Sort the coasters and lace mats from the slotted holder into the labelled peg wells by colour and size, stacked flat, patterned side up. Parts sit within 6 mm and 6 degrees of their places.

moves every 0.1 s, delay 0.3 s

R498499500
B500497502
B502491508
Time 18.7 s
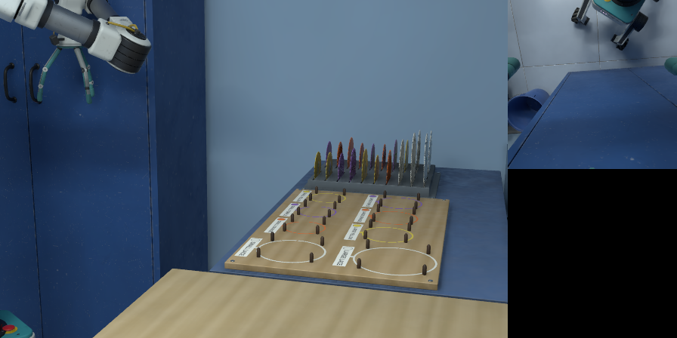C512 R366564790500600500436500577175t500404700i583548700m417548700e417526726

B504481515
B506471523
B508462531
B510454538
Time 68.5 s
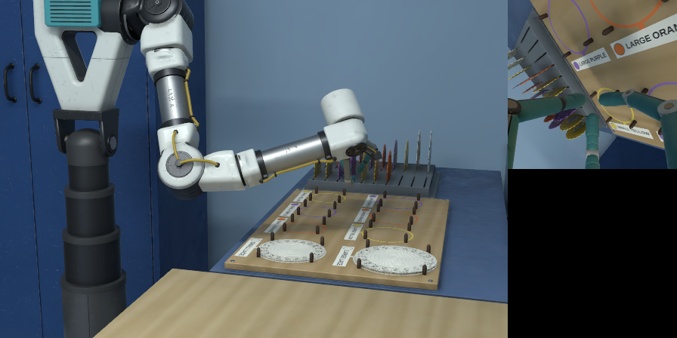C512 R561598695520563575407536495017t500485699i513508700m487508699e463584629

R534499560505513514500e540503539
R534500560505513513500e538502542
R532501558505511512500e536500543
R529502553503509509500e532498538
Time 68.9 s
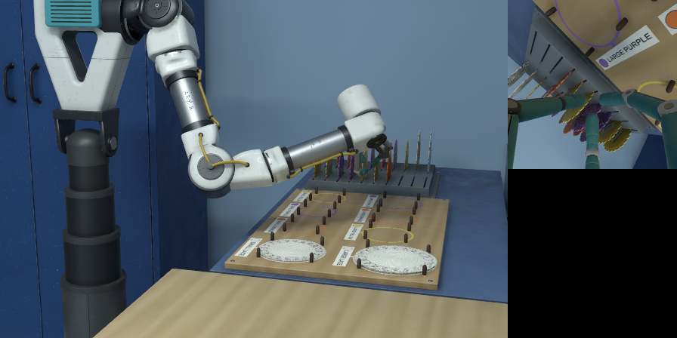C512 R573598716521562576402518512017t500485699i513508700m487508699e477586639

R524504545502506506500
R516505533
R509506522
R503504511
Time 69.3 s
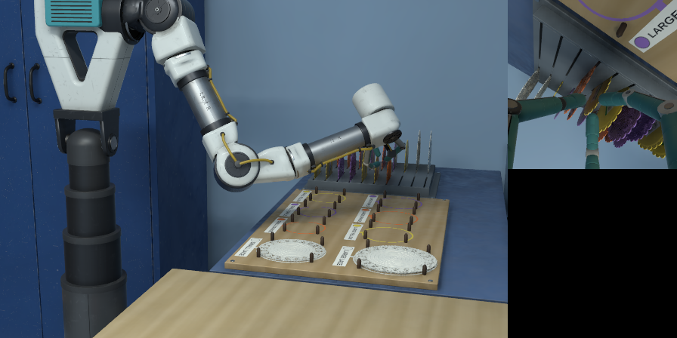C512 R585599736521561577403503525017t500485699i513508700m487508699e489586653

hold
hold
hold
hold
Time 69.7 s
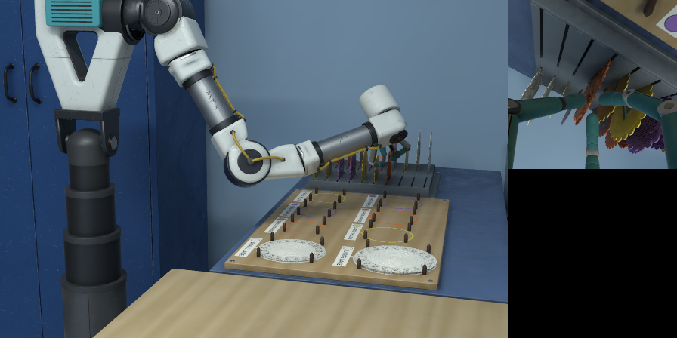C512 R589601745522561576404500528017t500485699i513508700m487508699e494585659

hold
hold
R498499498
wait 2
R499498499
hold
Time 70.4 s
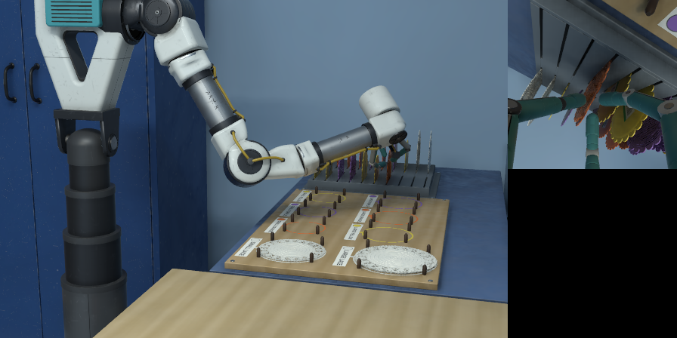C512 R589601745522561576404500528017t500485699i513508700m487508699e493586659

hold
R500503505t500504500i496497500m504498500
R501506510
R502508511t500504500i495498500m504498500
R502505509t500504500i495498500m504497500
R501502504t500504500i495498500m504497500
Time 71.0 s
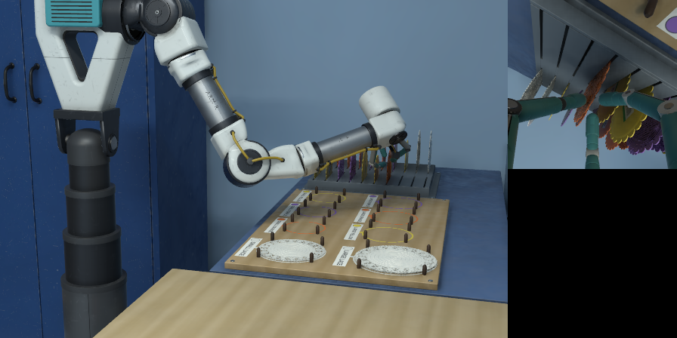C512 R590601745522561576404500528016t500486699i513507700m487507699e493586659

Rt500504500i496497500m504497500
Rt500501500i499498499m501499499
Rt500505498i494495497m506496497
Rt500509496i489493495m511493495
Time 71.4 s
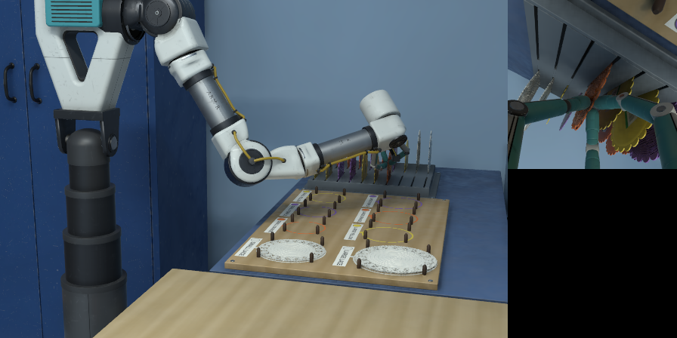C512 R591604748522561576404500528004t500491699i506504700m493504700e494586661

Rt500510496i488492495m512493495
R498494498t500510496m511493495
R497487494
R495472487i489492495m512493495
R493462482e507493490
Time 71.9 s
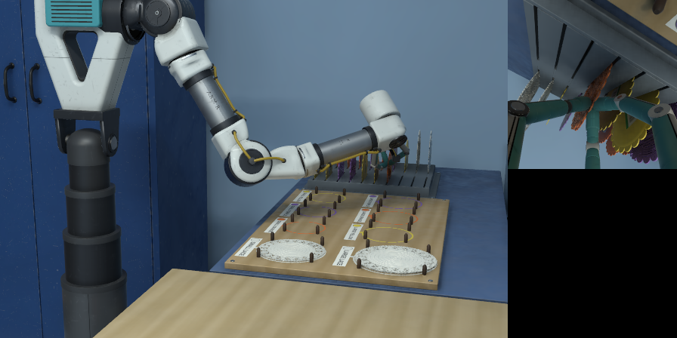C512 R591604748522561576404500528000t500492699i504503699m495503699e494586661

R494467485
R496481492
hold
hold
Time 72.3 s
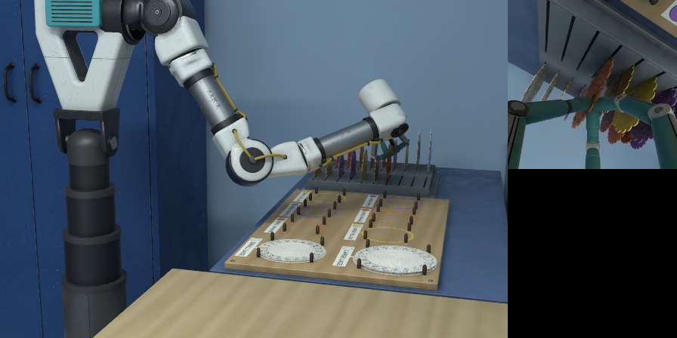C512 R589596744522561576404500528000t500493699i504503699m495504699e495585658

hold
R496490491500499498500t500511496i487490494m514491494
R494483481498497496500t500514495i484488492m517490492
R491476469496494491500
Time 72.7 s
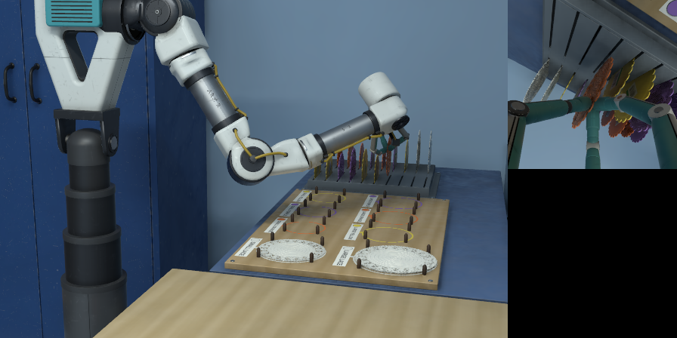C512 R589593743522561576404500528000t500493699i504503699m495504699e495584657

R490475463493490487500m517490492
R489477460492488484500
R489480458491487483500e497490471
R490485457492487483500e493492473
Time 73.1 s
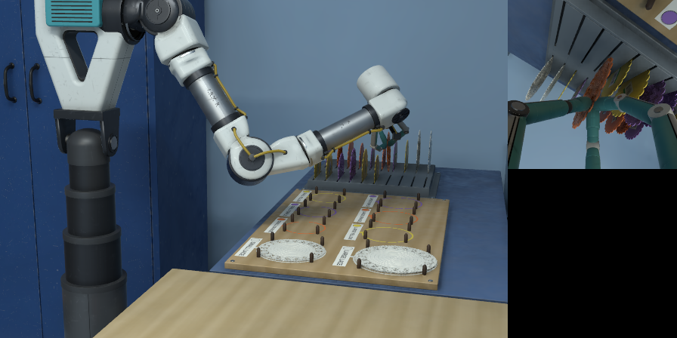C512 R587588736523562575403507524000t500493699i504503699m496503699e495583653

R490488456491487483500e491492473
R491491456491487483500i482489491e488492473
R490493455491487483500e486492473
R491497455491487482500e484494474
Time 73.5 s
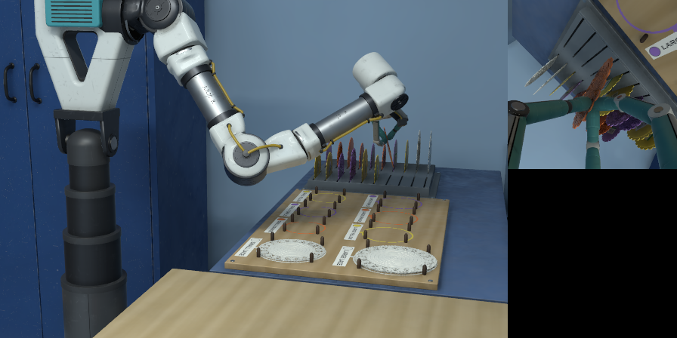C512 R584582722525564573404528508000t500493699i504503699m496503699e493580643

R491499455491487482500e482495475
R492502455491487482500e480495477
R492504455491487483500e479495479
R492508455491487483500e478496481
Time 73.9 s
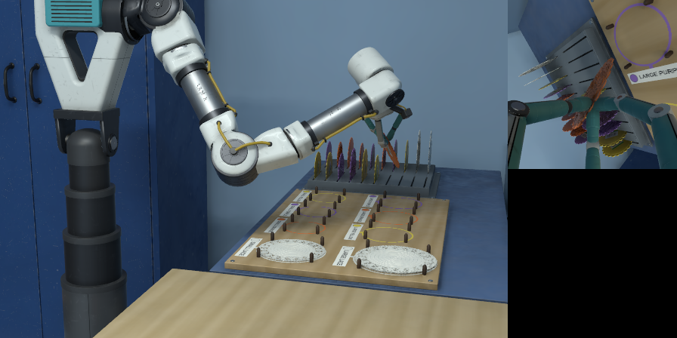C512 R582581706527566570412547490000t500493699i504503699m496503699e488577633

R492510456491487483500
R492514458491487483500
R493517459491488482500
R493521461491488482500
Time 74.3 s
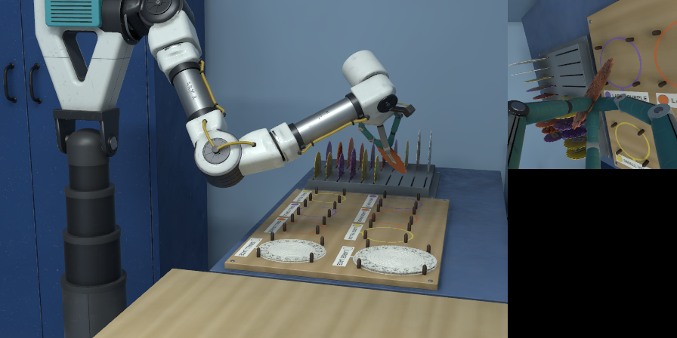C512 R579583691531568567426562472000t500493699i504503699m496503699e481576626

R494526463491488482500
R495533468491488483500e478507501
R497541474492488484500e480510507
R498548485494492489500e485513512
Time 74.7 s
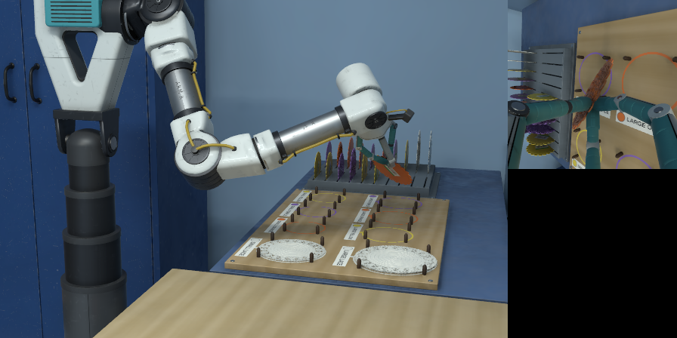C512 R578589677535567565446571455000t500493699i504503699m496503699e471576621

R500552494497495494500e490513514
R500549501e495512515
R501541504t500510496i487492494m513492494e498510514
R500531504t500503499i495497498m504497498e500507510
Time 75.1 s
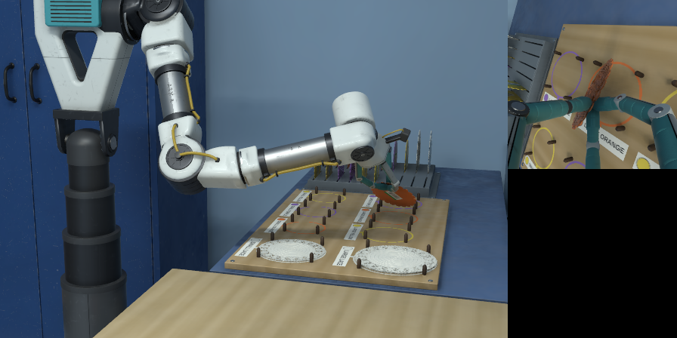C512 R577603668538567564464574444000t500493699i504503699m496503699e463578622

R500520503t500499500i501500500m499500500e501505507
R500510502t500498501
R500504501t500498500i502500499m499500499
R500500501t500498500i502500499m498500499
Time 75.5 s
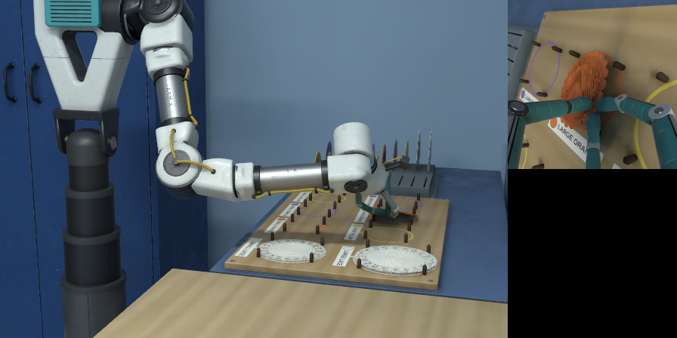C512 R577617669538566564466575443001t500492698i504505700m495505699e461582626

Rt500495500i507502500m494502500
Rt500493500i508502500m494503500
Rt500494501m495502501
Rt500499500i502501500
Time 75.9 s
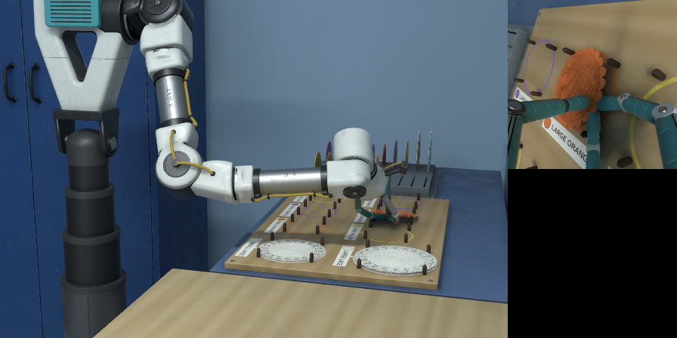C512 R578619669538566564465575443006t500489699i507506699m493505698e460583627

Rt500502500
R500499502t500502500
hold
hold
hold
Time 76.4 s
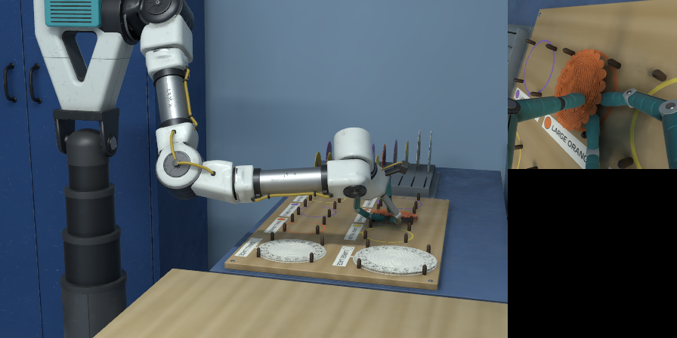C512 R578619669538567564465575443018t500485699i514508699m487508699e460583627

R495498495m499499500
R491497488m498499500
R488494483
R489491485500500499500m500501500
R494485499499498498500m501500500
R500480514498495495500
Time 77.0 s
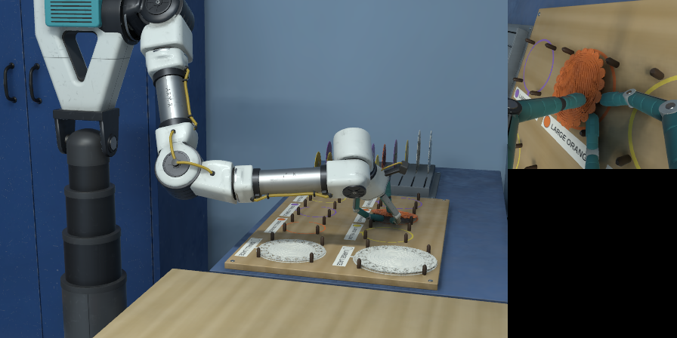C512 R577619667538567564465575443018t500485699i514508699m487507699e460583626

R504477527496491491500e511501503
R505478533495487488500e513502506
R503479536494484485500e513502507
R503481536494483484500e513501505
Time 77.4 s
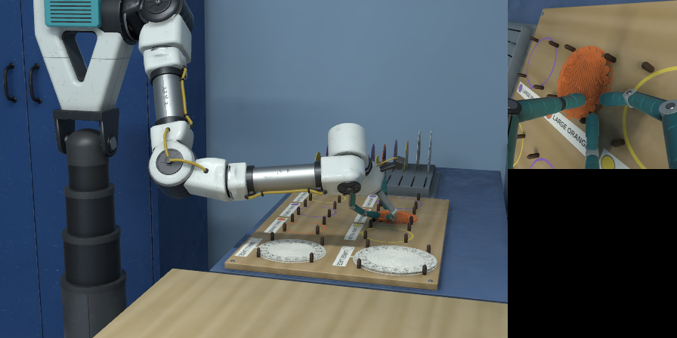C512 R575615666539566564468575442018t500485699i514508699m487508699e458581624

R502483536494482483500e513502505
R502484537494482483500e514502506
R501486538494482484500e514502507
R500487538494483484500
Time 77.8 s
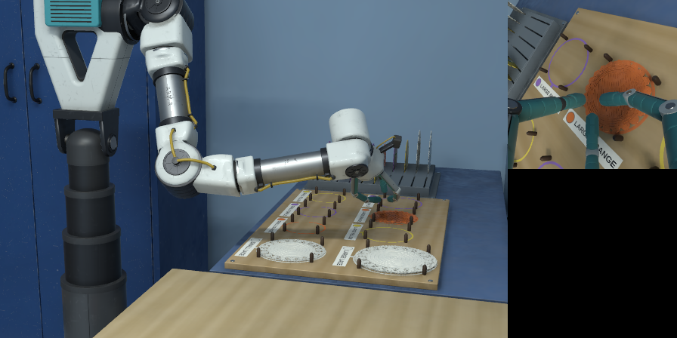C512 R576608677538564566490574433018t500485699i514508699m487507699e461582626

R500488538494483484500
R499489538494483483500
R499490539494483483500
R498491539494483483500e516502509
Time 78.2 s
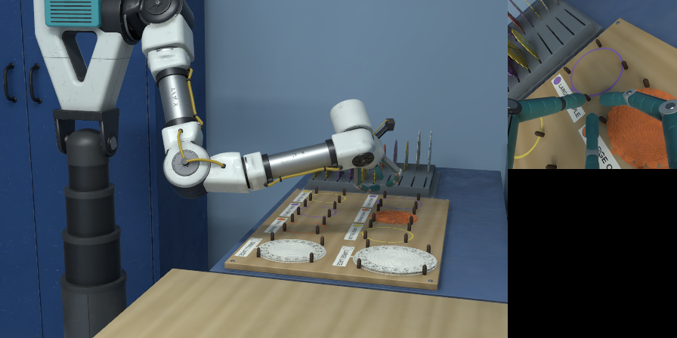C512 R577603689536562569519568429018t500485699i514508699m487507699e465582628

R499492539494483484500e517502510
R498494539494482484500e518501510
R498495539494482484500e518500510
R498495540494482483500
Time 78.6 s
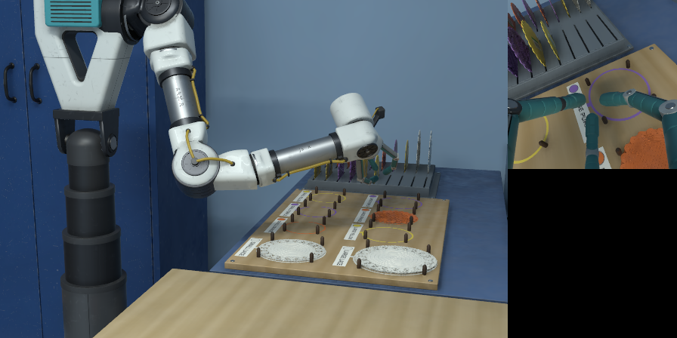C512 R577600702534560572545557431018t500485699i514508699m487507699e468583629

R497496540494483483500
R497496540494483483500
R497497539494483484500
R497497539494483484500e521498512
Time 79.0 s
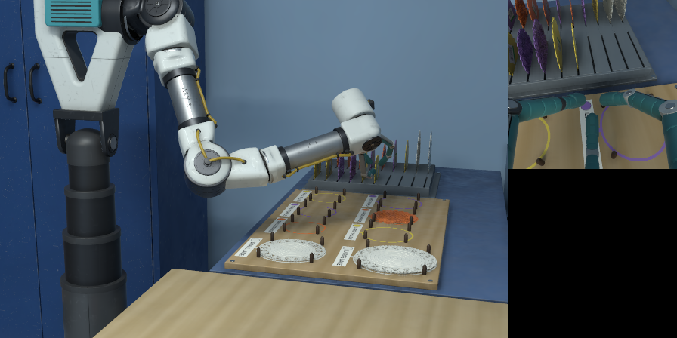C512 R576599716530560574568541440018t500485699i514508699m487507699e474583633

R497499539494483484500e521499513
R497500540494483484500e521499514
R497502541494485485500e522499515
R498504541495487488500e520499517
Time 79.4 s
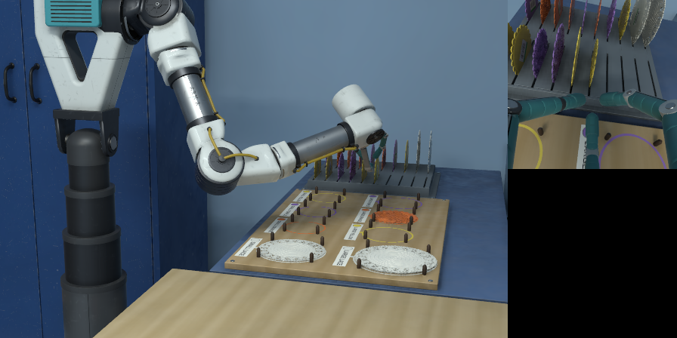C512 R575598729526560576585522453018t500485699i514508699m487507699e480582635

R499507534497492492500
R501507524
R500505513
R500502505
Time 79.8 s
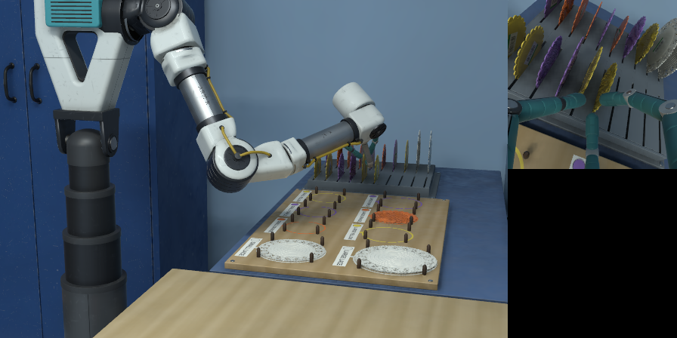C512 R574599743523561576595503469018t500485699i514508699m487507699e486582640

hold
hold
hold
hold
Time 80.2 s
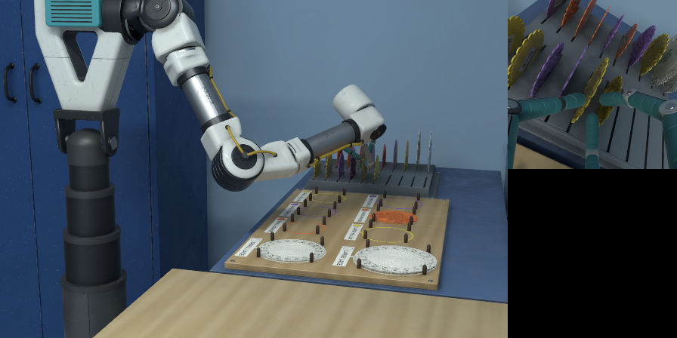C512 R575601749522561576596500472018t500485699i514508699m487507699e489582643

hold
hold
R498498499
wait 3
R500503505t500502500i498499500m502499500
R501507509t500505500i496498500m504498500
R502508511i496498500m504498500
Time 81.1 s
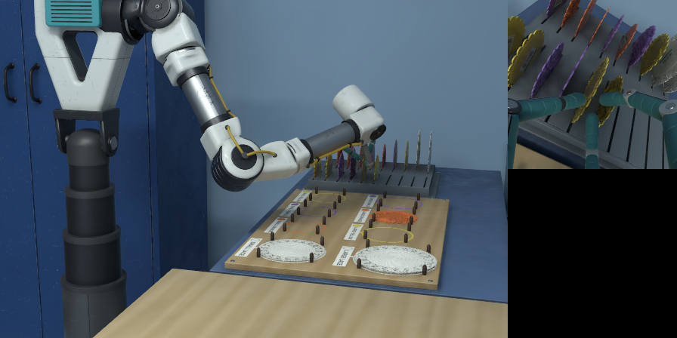C512 R575601749522561576596500472018t500485699i514508699m487507699e488582643

R502506509t500505500i496497500m504498500
Rt500505500i496497500m504498500
Rt500505500i496497500m504498500
Rt500499500i496497500m500499500
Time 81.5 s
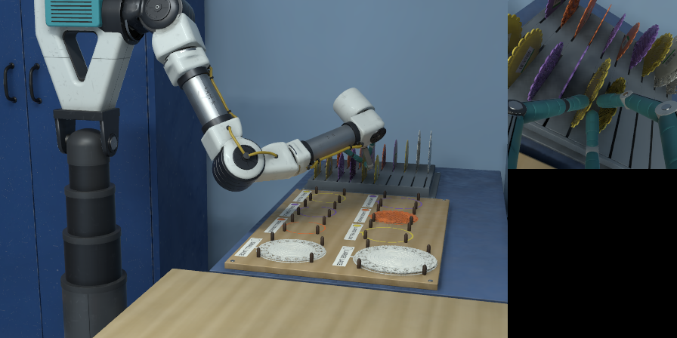C512 R575603752522561576596500472009t500489699i510506699m491505699e489583645

Ri496497500
Rt500502499i499499499m501499499
R498498500t500508498i495497497m507496497
R498494498t500511496i490494495m512493495
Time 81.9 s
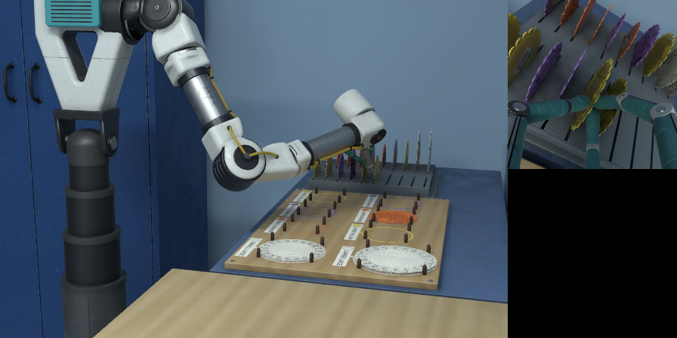C512 R575604753522561576596500472004t500491700i506504700m493504700e489583646

R497487495t500512496i488491494m513491494
R496473488m512492495
R494463482e506491488
R495467485
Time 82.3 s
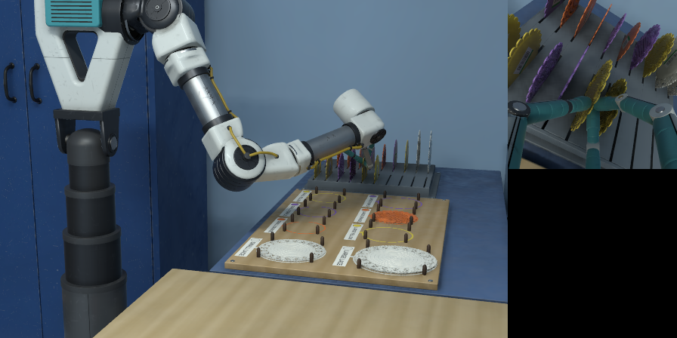C512 R575604753522561576596500472000t500493699i505504699m495504699e489583645

R496481491
hold
hold
hold
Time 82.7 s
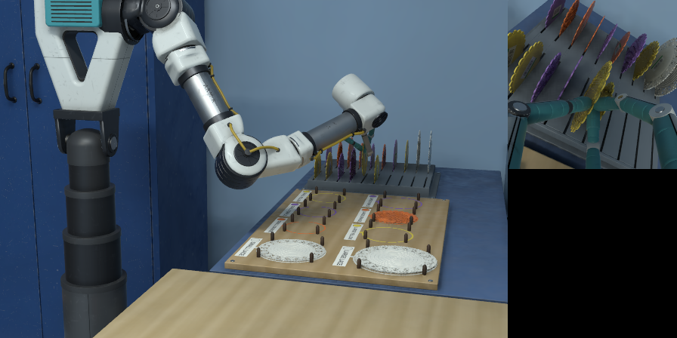C512 R574594748523561576596500472000t500493699i504504699m496504699e490581642

R496492490500500501500t500514495i484489492m515489493
R494486478500502503500t500515494i483488491m516489492
R491479461501505507500m517489492
R490477450502509512500e487494478
R491477443503512516500e485494478
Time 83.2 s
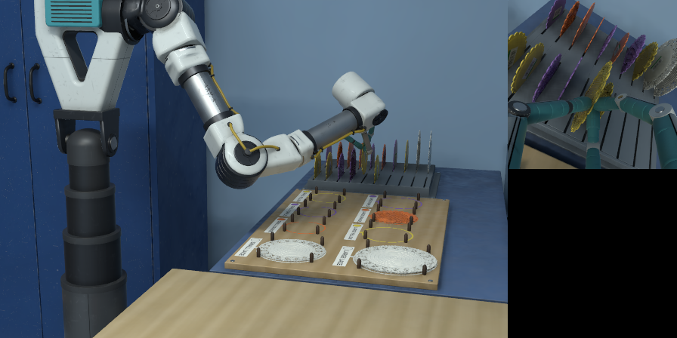C512 R574593747522561576596500472000t500493699i504504699m496504699e491580641

R492480441503513518500e486494479
R494484440503513518500
R495488439503514519500
R497490439503514519500
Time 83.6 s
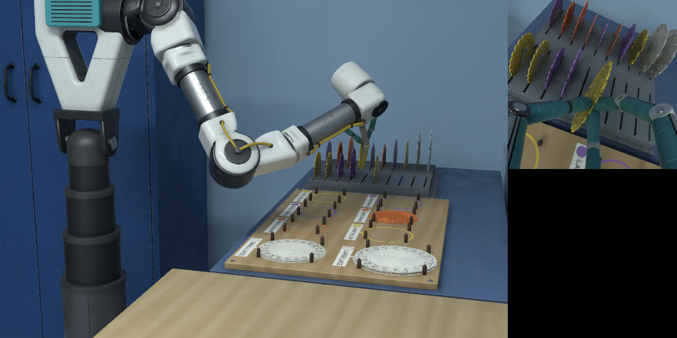C512 R571586732522562575592512464000t500493699i504504699m496504699e486578633

R497493439503514519500
R498495439503514518500e490490482
R499497439503514518500e491490484
R500499439503514519500e493489484
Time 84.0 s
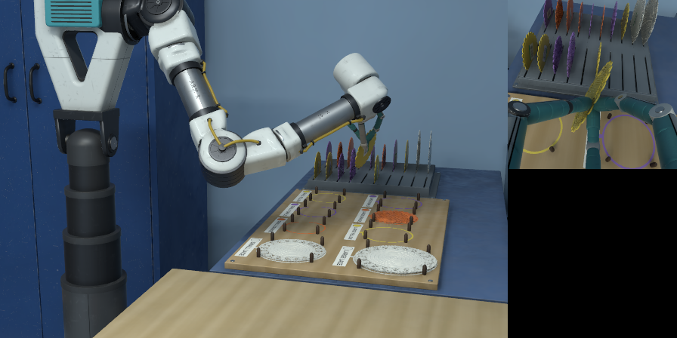C512 R570582711520564574580532450000t500493699i504504699m496504699e481575625

R501501439503514519500e495487483
R501503439503514519500e496486483
R501505439503514518500e497485484
R502508440503514518500e499484485
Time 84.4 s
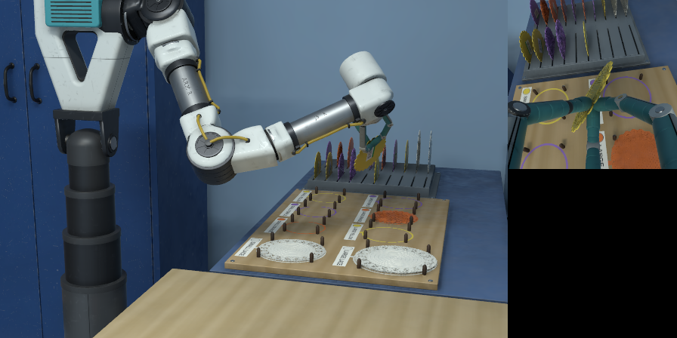C512 R569581690518565574562550440000t500493699i504504699m496504699e477572619

R502510440503514518500e501483485
R503513441502514519500e504483486
R503516442502513519500e507482487
R503520444502514519500e510483490
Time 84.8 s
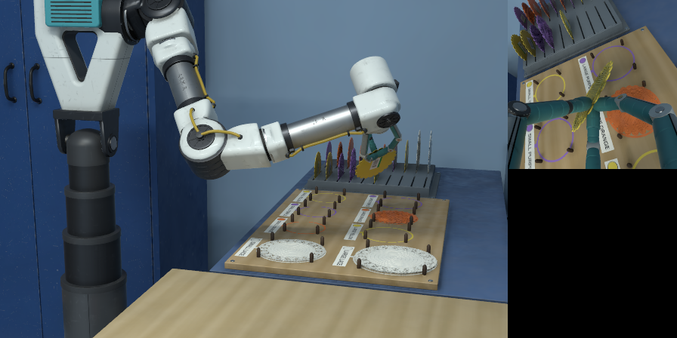C512 R570583669516566574539564434000t500493699i504504699m496504699e474567613

R503525446503514518500
R503533452502513516500
R503541460501510513500
R502548475500506509500i484489492
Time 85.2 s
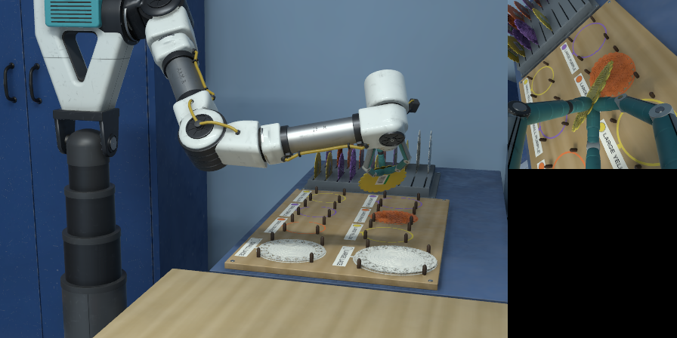C512 R571588648513566574513572432000t500493699i504504699m496504699e475562609

R501550489
R500546500e510511513
R500540504499501500500t500511496i488491495m513491494
R500530504t500504499i496497498m504497498
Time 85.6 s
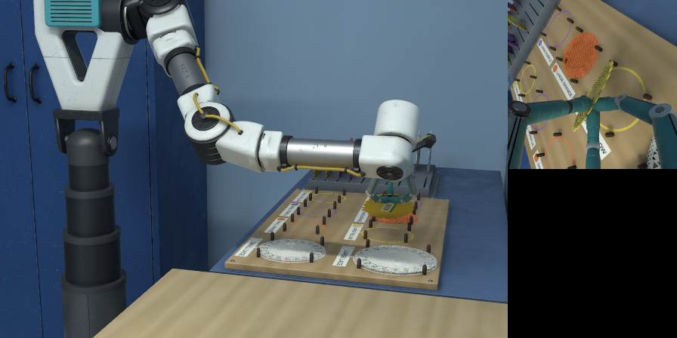C512 R572602634511566574492575434000t500493699i504504699m496504699e478559607

R499521503t500499501i500499500m500499500
R499511502t500498500i501499499m499499499
R499504502t500498500i501499499m498499499
Rt500498499i502500499m498500499
